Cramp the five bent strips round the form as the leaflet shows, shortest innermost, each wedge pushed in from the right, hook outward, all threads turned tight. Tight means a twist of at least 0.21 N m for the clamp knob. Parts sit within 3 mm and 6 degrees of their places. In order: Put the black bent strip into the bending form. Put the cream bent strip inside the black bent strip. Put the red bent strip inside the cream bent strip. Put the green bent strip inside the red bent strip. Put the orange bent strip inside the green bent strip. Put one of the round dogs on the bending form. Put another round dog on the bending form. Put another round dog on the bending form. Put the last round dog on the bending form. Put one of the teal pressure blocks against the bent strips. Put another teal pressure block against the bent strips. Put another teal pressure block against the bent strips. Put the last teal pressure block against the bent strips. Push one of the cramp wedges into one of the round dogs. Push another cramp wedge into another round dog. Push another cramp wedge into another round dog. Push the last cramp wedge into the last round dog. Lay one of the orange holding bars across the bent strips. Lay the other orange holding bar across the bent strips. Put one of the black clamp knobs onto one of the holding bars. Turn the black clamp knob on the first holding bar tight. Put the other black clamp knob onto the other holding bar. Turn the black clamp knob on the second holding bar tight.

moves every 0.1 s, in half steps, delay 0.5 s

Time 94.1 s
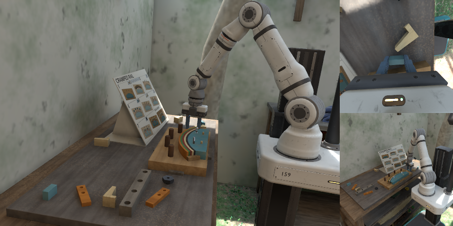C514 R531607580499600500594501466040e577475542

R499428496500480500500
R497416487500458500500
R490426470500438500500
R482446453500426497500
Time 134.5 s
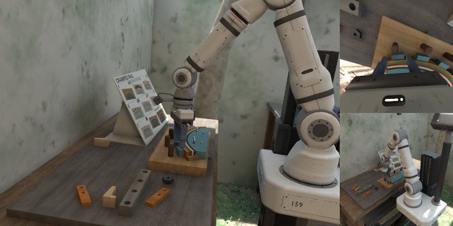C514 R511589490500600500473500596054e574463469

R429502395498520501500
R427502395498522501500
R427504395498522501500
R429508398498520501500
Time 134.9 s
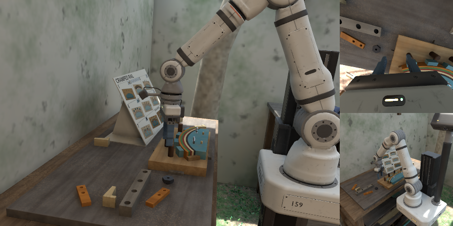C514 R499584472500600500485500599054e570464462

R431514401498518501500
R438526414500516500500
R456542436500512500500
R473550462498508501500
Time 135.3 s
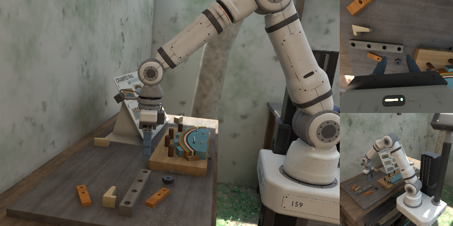C514 R485584450500600500500500600054e560469454

R488542484
R495528496
R500514500
R500504500
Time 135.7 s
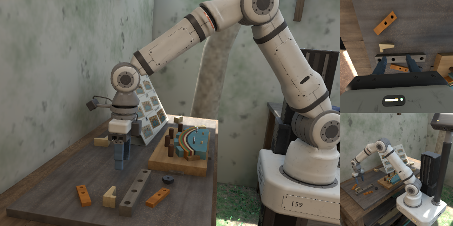C514 R471587429500600501514499599054e548478444

hold
hold
R500500500500500500515
hold
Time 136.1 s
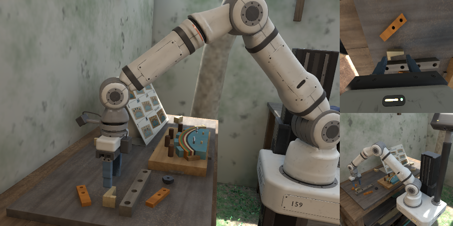C514 R467596424500600500517500599054e543484441

hold
hold
R502504499
R505518496
R506532495
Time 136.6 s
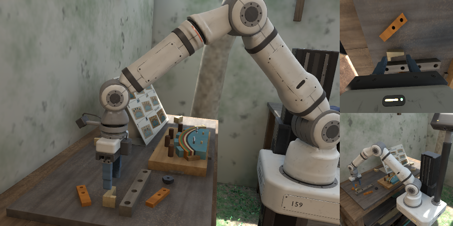C514 R467597424500600500517500599055e542484441

R504538495
R503536498
R502528499
R500518500
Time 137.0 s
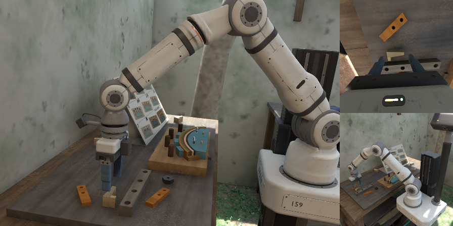C514 R467597424500600500517500599069e542484441

hold
hold
hold
hold
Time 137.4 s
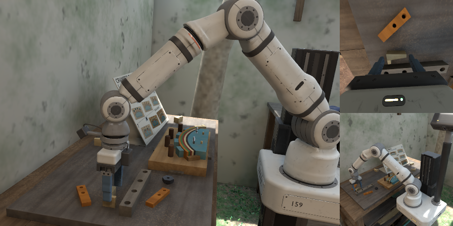C514 R468604423500600500517500599069e540487440

R500500500499500498460
R500500500499500498460
R500500500500500500460
R500500500500498500460
R500500500500498500460
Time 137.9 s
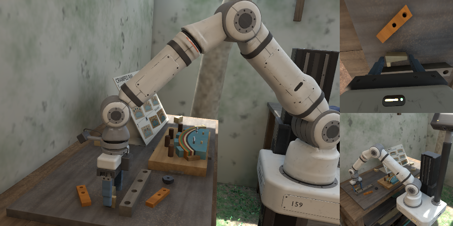C514 R468607423500600500517500599069e539488439

R501500502500500500490
R501498502500500500490
R500484500500500500490
R500462500
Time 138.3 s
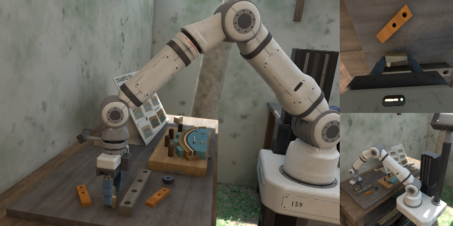C514 R468607423500600500517500599058e539488440

R504434505500506500500
R507414512500516500500
R517418532500538500500
R529434551500562500500
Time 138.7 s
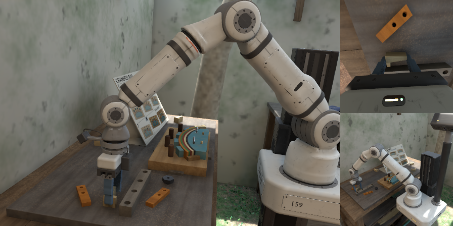C514 R468606423500600500516500599055e539488440

R537458565500578500500
R541476572502584499500
R541486577502584499500
R541490577500584500500
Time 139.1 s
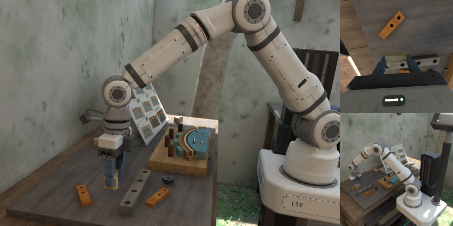C514 R469592425500600500525501597055e544482441

R543490575500586500500
R543492575502586499500
R543492575502586499500
R543492575500586500500
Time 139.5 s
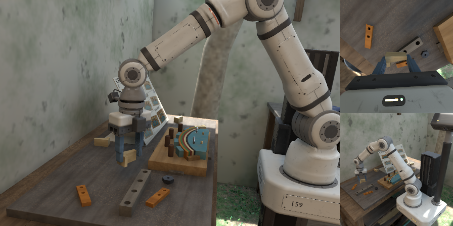C514 R477584439500600500573500568055e554474448

R543490575500584500500
R541492577502584499500
R541492577502586499500
R543494575502586499500
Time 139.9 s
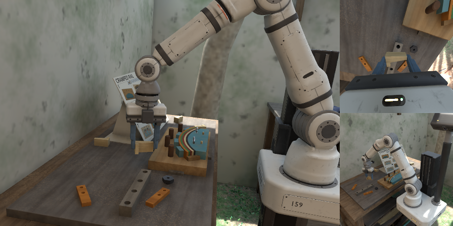C514 R485582455500600500599500512055e561468455

R544496577500582500500
R544502577500578500500
R537512568502558499500
R528526552502534499500
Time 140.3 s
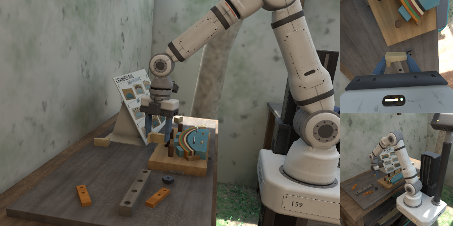C514 R494580472500600500587500451055e568465461

R515534529502514499500
R506532511
R500520500
hold
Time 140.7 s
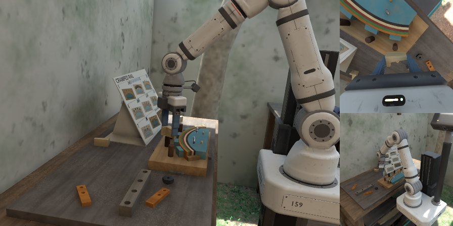C514 R504580488500600499546499411055e574463467

R500500500
hold
R500500500
hold
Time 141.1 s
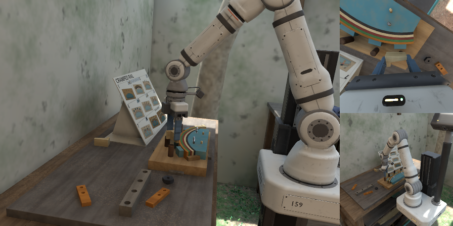C514 R506586493501600500537500407055e572464470

R500502497
R500506497
R500510500
R500516500
R500520500
R499522498
R500522500
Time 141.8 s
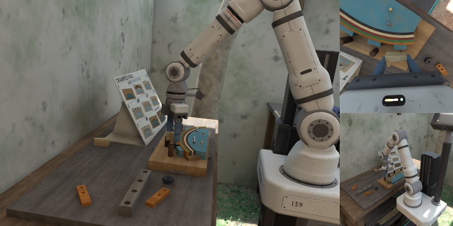C514 R506587493501600500537500407055e571464471

R500522500
R500522500
R500522500
R502518499
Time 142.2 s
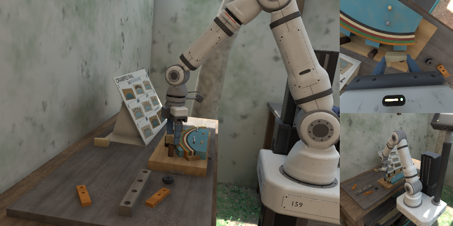C514 R506590493501600500537500407055e569465471

R502512496
R502506493
R504504489
R505502486
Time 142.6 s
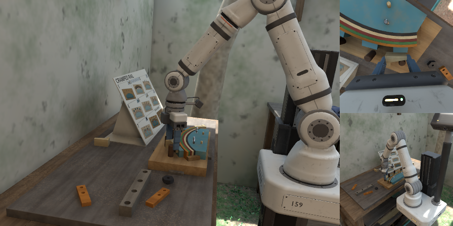C514 R506595493501600500537500407055e566467472

R504500489
R503500490
hold
hold
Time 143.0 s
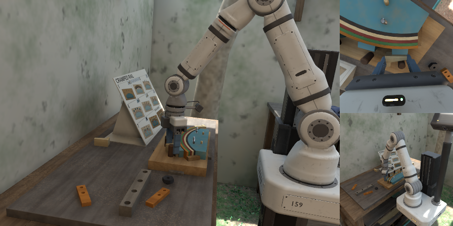C514 R507598492501600500537500407055e565468473

hold
R500500500498500501515
hold
hold
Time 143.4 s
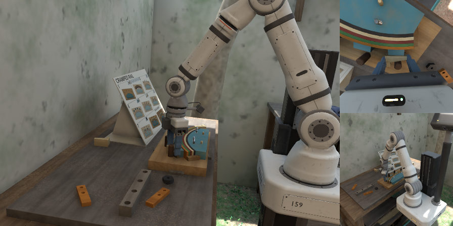C514 R508598490501600500537500407055e565468472

hold
hold
hold
R500494500
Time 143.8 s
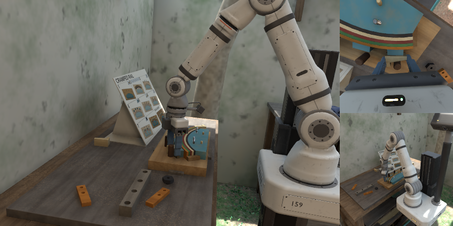C514 R508598490500600500537500407055e565467471

R500480500
R496466501
R485456507
R463456518502490499500
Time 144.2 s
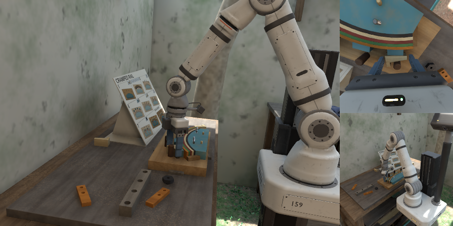C514 R508598490500600499537499407070e565467472

R436462534503470498500
R410476547504450495500
R393494555505434494500
R387508557505426494500
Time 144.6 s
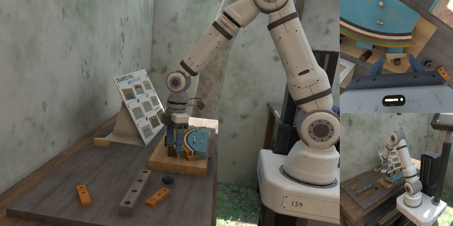C514 R507593490500600499537499407070e568466471

R386512555508422494500
R386512558509422495500
R384512559509422498500
R384512559507430500500
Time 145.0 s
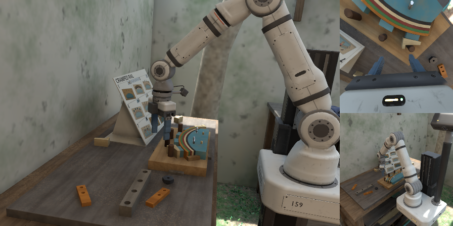C514 R492586498502600502560500420070e563469473

R384512556507448500500
R393514552506468501500
R410518544504484502500
R433520534501496502500
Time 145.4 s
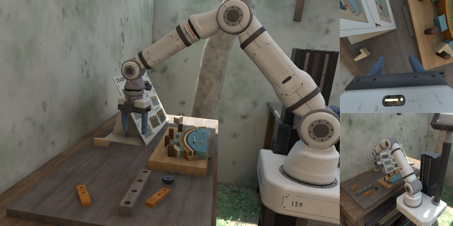C514 R468589510504600509593500464070e546483478

R460522521
R482520509
R494510502
hold
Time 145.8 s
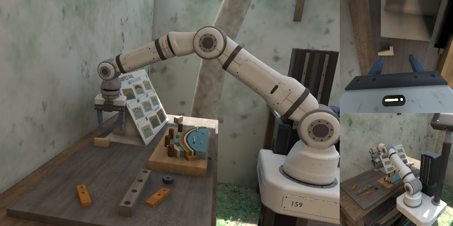C514 R445592521501599513600499498070e531502484

R500500500
hold
hold
R500514497
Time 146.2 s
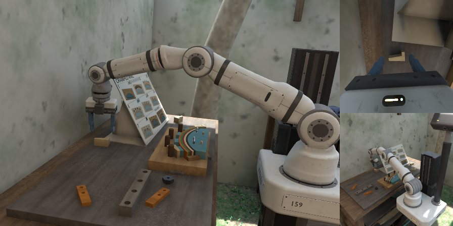C514 R438596525501599514600500498070e524517487

R501530494
R501540494
R500538497
R502532499
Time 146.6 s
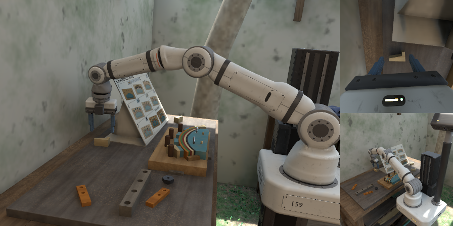C514 R437596525500599514600500498070e524517487

R500522500
R500510500
hold
hold
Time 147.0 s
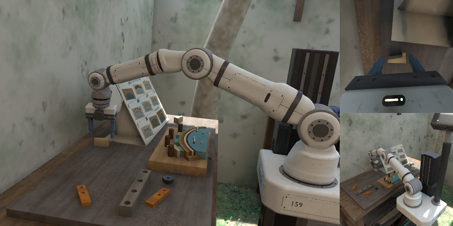C514 R438602524501599514600500498070e523519487

hold
R500500500500500500460
R500500500500500500460
R500500500500500500460
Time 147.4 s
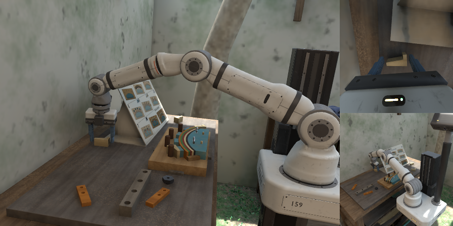C514 R438607524501599514600500498070e522521487

R500500500500500500460
R500500500500500500460
R500500500500500500490
R500496500500500500490
R500478500500500500490
R502456499
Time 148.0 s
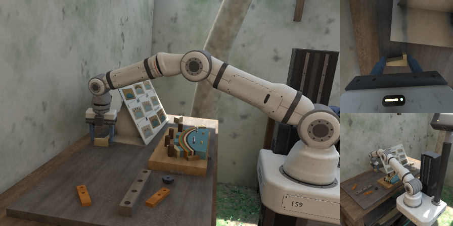C514 R438607524500599514600500498057e522521487

R511432494500494500500
R524416489500484500500
R550412477500458500500
R576422467500432500500
R597438468500418500500
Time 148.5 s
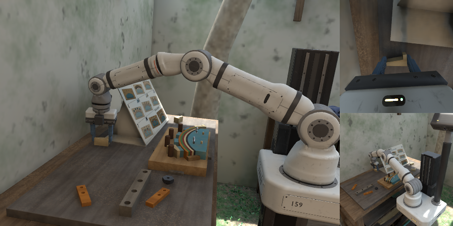C514 R438605524500599514600500498055e523520487

R608456477499416498500
R616472486499414498500
R618480492499414498500
R620486496500414497500
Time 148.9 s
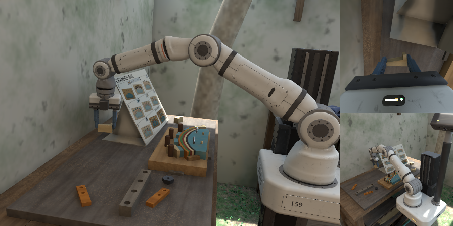C514 R443589521498599514599500513055e530504484

R620492496500414497500
R618504495499416498500
R612516497499422498500
R588532500502444499500
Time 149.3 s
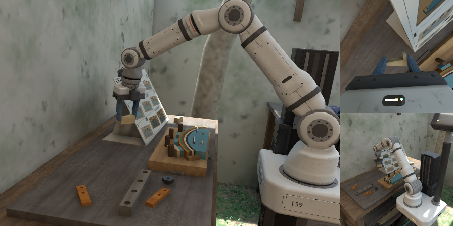C514 R464578517489599510574501568055e550480480

R561542501502468499500
R532542498500486497500
R510534500499496498500
R500518500
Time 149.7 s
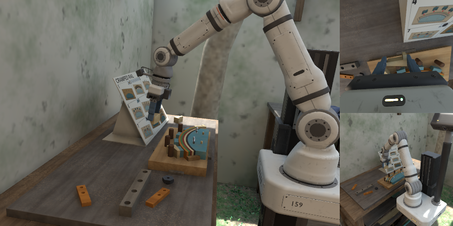C514 R490577516486599502520501598055e569467478

R500506500
hold
hold
hold
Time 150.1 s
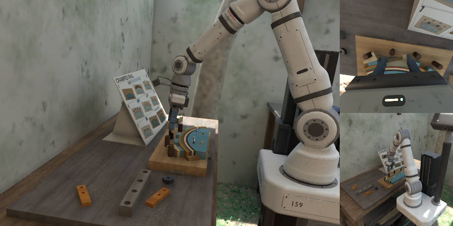C514 R504584516486599499492500600055e574465479

R497502500
R497508500
R500512500
R500516500
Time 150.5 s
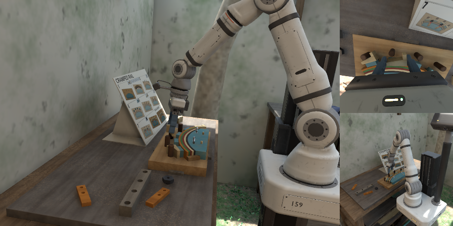C514 R504587516486599498492500600055e572466480

R500520500
R499524498
R499522498
R500522500
R500522500
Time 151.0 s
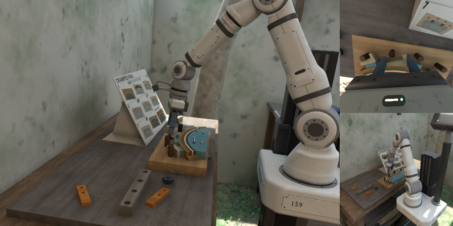C514 R504588516486599499492500600055e571466481

R500520500
R500516497
R501512494
R501508492
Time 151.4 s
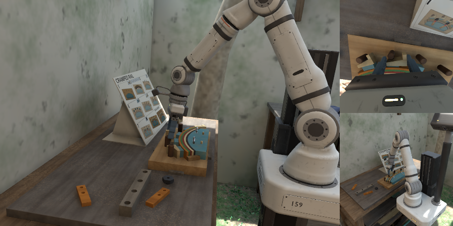C514 R504593516486599499492500600055e569468482

R501502489
R502502486
R500502487
R500502490
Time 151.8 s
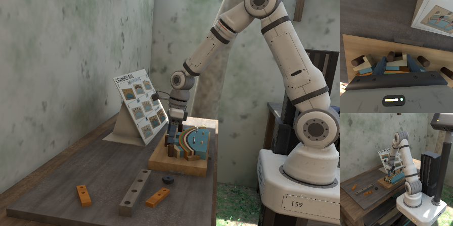C514 R504597516486599499492500600055e567470484

hold
hold
hold
R500502497500500500515
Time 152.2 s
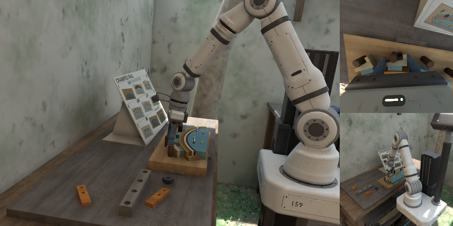C514 R504598514486599499492500600055e566470483

hold
R500500500
hold
R500492500
R500478500
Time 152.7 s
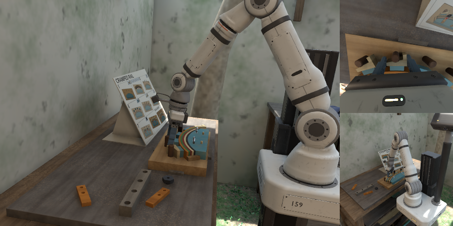C514 R504598512486599499492500600055e566469482

R501462504
R501448514
R505448539500504500500
R511454573500510500500
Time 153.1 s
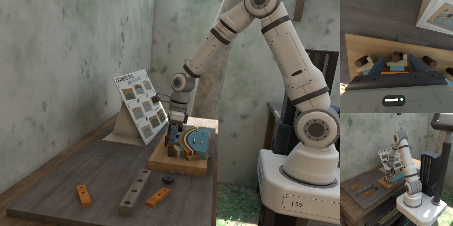C514 R504598512486599499492500600070e566469482

R513470601499518498500
R515484617499524498500
R515494625500528500500
R517496626501530502500
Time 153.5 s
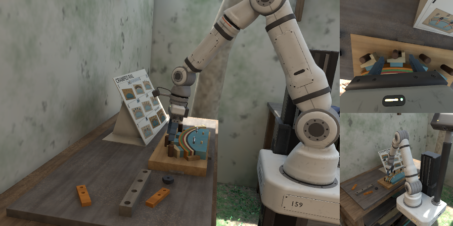C514 R504591513486599499492500600070e570467480

R518498625502530499500
R517500626502530499500
R517502626502530499500
R517502626501530502500
